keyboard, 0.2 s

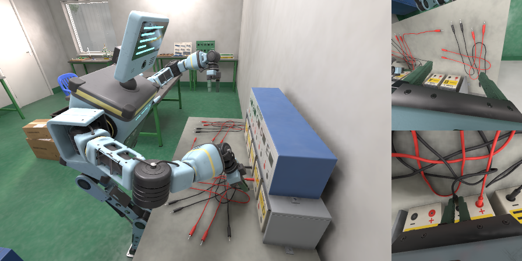R 193 601 538, 53 84 -7, 13 0 99, 11. L 108 375 1147, 0 94 -34, 50 30 82, 110. Base. Camera 1444, -1 51 86, 100 3 0

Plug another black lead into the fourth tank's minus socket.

R> d9 s2 x10
